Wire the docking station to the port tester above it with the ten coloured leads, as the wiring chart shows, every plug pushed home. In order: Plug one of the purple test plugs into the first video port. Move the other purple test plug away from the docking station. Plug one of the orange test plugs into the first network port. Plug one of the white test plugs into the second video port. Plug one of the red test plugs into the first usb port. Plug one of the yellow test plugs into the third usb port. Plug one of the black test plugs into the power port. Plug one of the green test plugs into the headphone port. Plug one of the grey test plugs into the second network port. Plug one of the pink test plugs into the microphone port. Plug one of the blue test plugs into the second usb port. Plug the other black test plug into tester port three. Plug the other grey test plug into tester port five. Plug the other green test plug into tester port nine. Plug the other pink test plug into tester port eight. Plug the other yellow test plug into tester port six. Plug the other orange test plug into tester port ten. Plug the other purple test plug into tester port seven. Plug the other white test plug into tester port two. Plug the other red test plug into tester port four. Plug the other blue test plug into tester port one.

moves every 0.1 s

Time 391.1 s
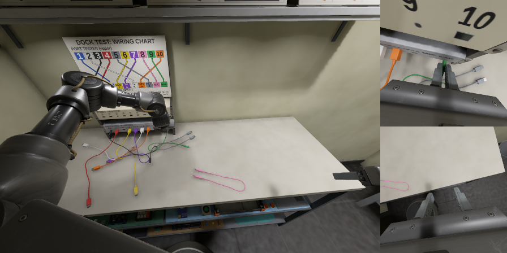C543 R626604302498590544600500505050e656534219 L465642397495584555600500508008e417551346

L499500510
L499500507
hold
hold
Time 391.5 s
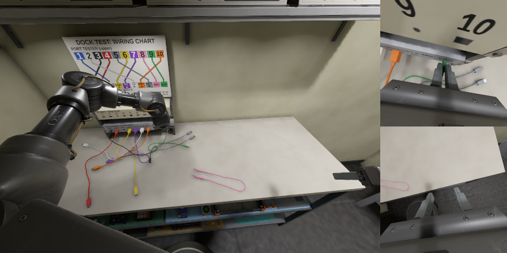C543 R626604302498590544600500505050e656534219 L465642398495584554600500508008e417552346

hold
L499500505
L500500503501499500500
L500500500
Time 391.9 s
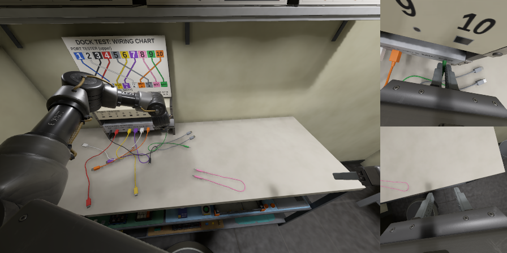C543 R626604301498590544600500505050e656534219 L465642398495584555600500508008e417551345

L500500498500500499500
hold
hold
hold
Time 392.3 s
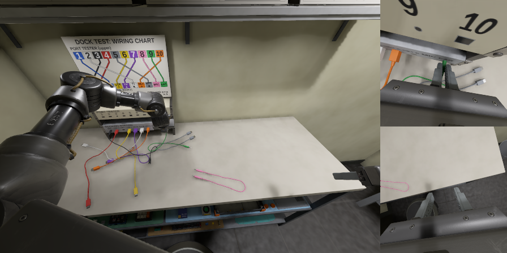C543 R626604301498590543600500505050e656534218 L465642397496583555600499508008e417551345

hold
L500500499500500500510
L500500500
hold
L500499500
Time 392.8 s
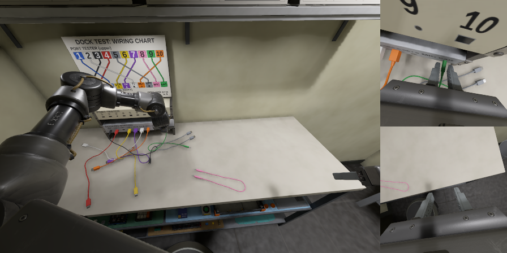C543 R626604301498590543600500505050e656534218 L465642397496583555600499508018e417552345

L500497498
L501494495
L501490489
L501485482
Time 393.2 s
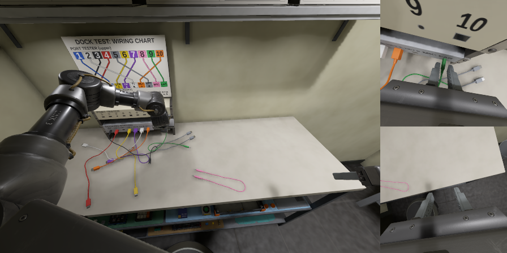C543 R626604301498590543600500505050e656534218 L465640395496583555600499508018e416550344

L502480474
L504477468500501500507
L511481466500506500500
L519487466500512500533
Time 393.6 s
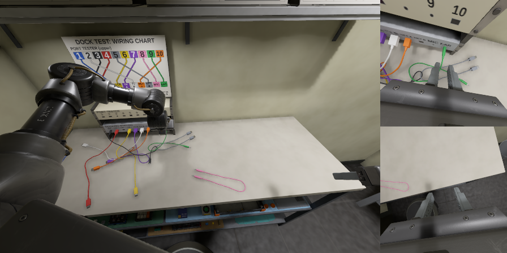C543 R626604301498590543600500505050e656534218 L467632383498583556600499505025e415544344

L529498469499522501500e501497500
L538507473499530501532e498506500
L545515480499536500500e493516500
L548519488500539500500
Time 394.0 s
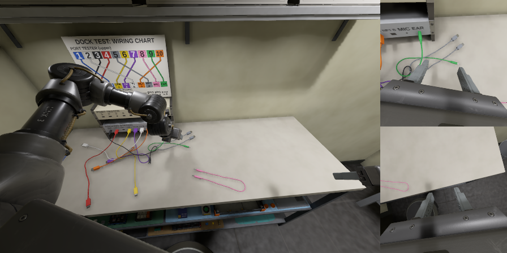C543 R626604301498590543600500505050e656534219 L482633371519584551594500466071e414546344

L544520504500538500500
L539519521500535499500
L531516540500529499500
L522515551500523499500
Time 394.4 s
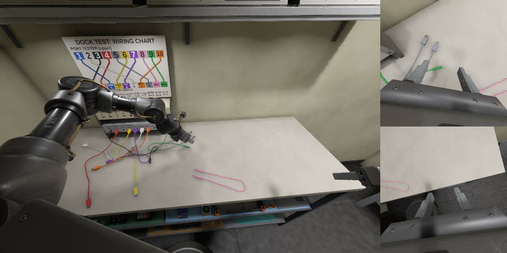C543 R626604301498590543600500505050e656534218 L498641378540584536567500426071e415555344

L514515550500517499500e522510505
L508516541501511499500
L504515527501506500500
L501513515
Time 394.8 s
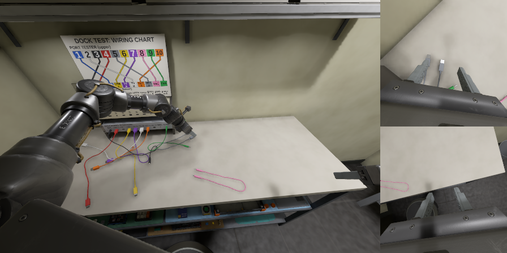C543 R626603301498590543600500505050e655533218 L503647395546584528553500415071e423558346

L500510506500501500500
hold
hold
hold
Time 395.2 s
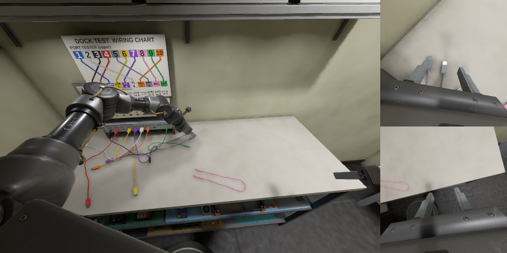C543 R626603301498590543600500505050e656533218 L503649396546584528552500415071e425560346

L500503500501500500460
L500505499501499500460
L499509498500499500460
L500511497500498499467
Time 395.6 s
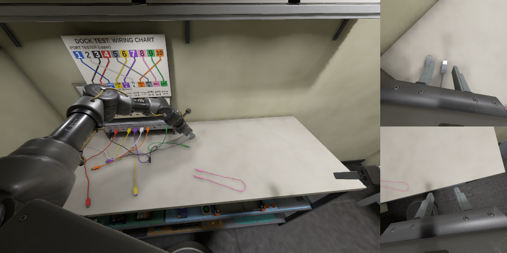C543 R626603301498590543600500505050e656533218 L503652396546584529553500415036e425562346

L500514497
L500514498500498500500
L499514499
L500512499
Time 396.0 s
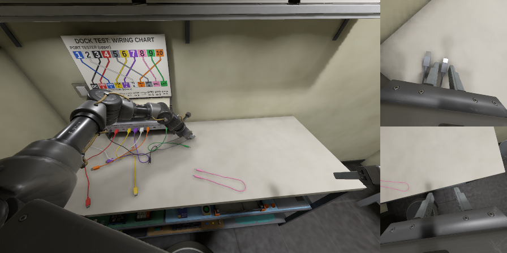C543 R626603301498590543600500505050e656533218 L503658395546584530555500416024e426566345

L500510499
L500506500
hold
hold
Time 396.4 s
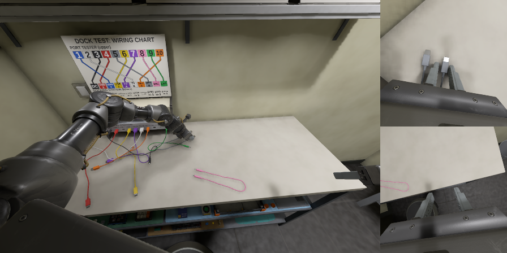C543 R626603301498590543600500505050e656533218 L503660395546584530555500416024e427568345

L500500500501500500476
hold
hold
hold
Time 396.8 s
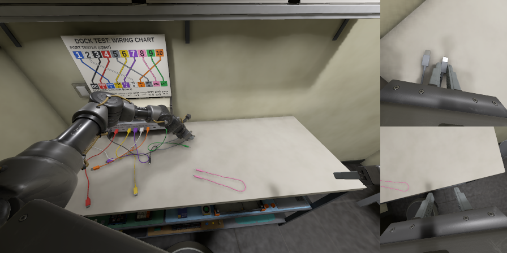C543 R626603301498590543600500505050e656533218 L503660395546583531555501416014e426568345

hold
hold
hold
hold
L500496500
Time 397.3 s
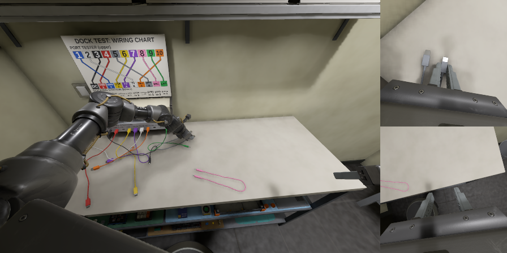C543 R626603301498590543600500505050e656533218 L503660395546583531555501416014e426568345

L500490500
L500480500
L500473499
L498469493499499500500
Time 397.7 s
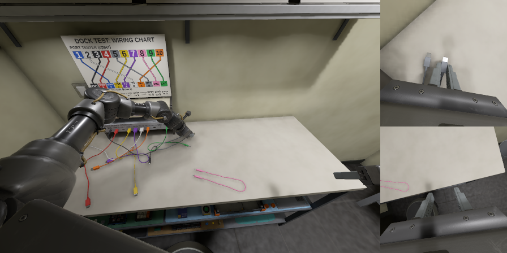C543 R626603301498590543600500505050e656533218 L503653395546583531555501416014e424564345

L496468485499497500500
L492473472500494500500e479479497
L488479461500492500500e477483495
L481484454500488500500e476485494
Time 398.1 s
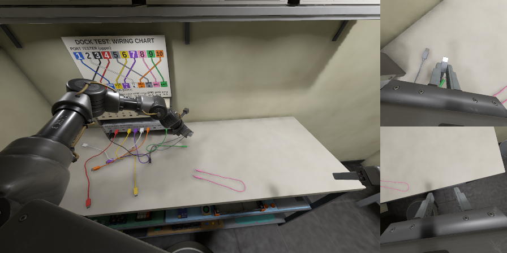C543 R626605301498590543600500505050e656534218 L499643384543583534561501421014e416557344

L474485453500484500500e476487495
L464485462499478500500
L455482476499474500500
L445487492499470500500
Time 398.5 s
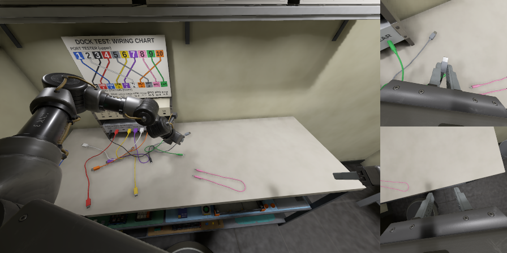C543 R626604301498590543600500505050e656534218 L485635369532583545582500442014e406550342

L439491504500467501500
L437498514500466501500e490489496
L438506519500467501500e490495495
L446512524500472501500e491502496
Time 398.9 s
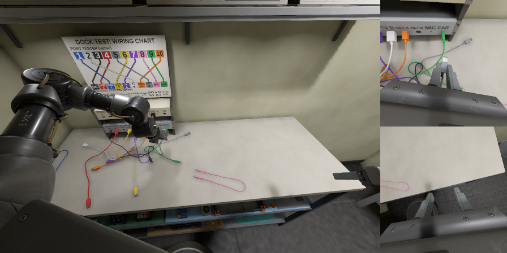C543 R626604301498590543600500505050e656534218 L460634373509583555599500485014e399547339

L457516526500478501500e494508498
L471516528500486500500e496508499
L483515527500492500500e500508501
L492512522e501508502
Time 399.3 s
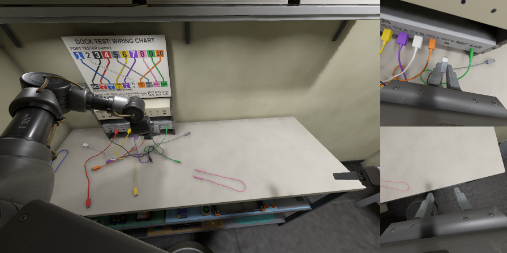C543 R626604301498590543600500505050e656534218 L447640384496583555600500508014e398549338

L498508516
L499504509500500500500
L499501504
hold
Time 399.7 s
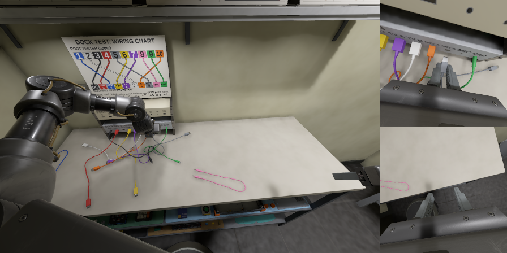C543 R626604301498590543600500505050e656534218 L446643389495584555600500508014e398551338

hold
hold
L500500502
L500500506500499500500
L500500510500498500500
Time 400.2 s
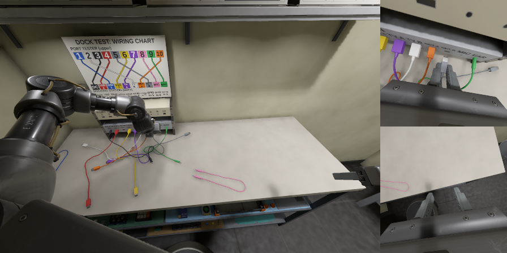C543 R626604301498590543600500505050e656534218 L446643390495584555600500509014e398552338

L500500512
L499500513501499500500
L499499512
L499500511502500500500
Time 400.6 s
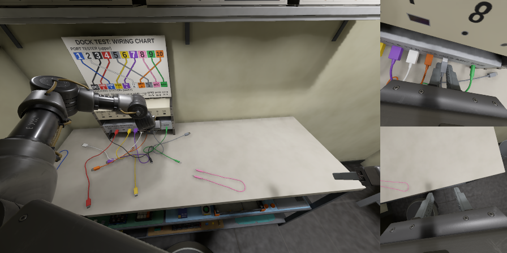C543 R626604301498590544600500505050e656534219 L446643395494583555599500511014e400552339

L499500512
L499500511
L499500511
L499500509
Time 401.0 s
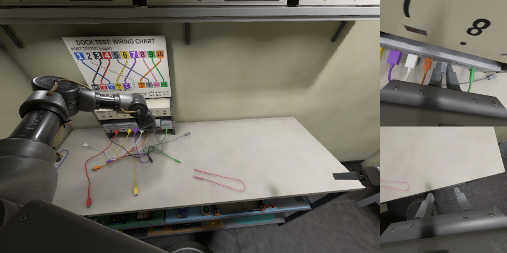C543 R626604302498590544600500505050e656534219 L446643397494583555599500510014e400552340

hold
hold
hold
L499500505
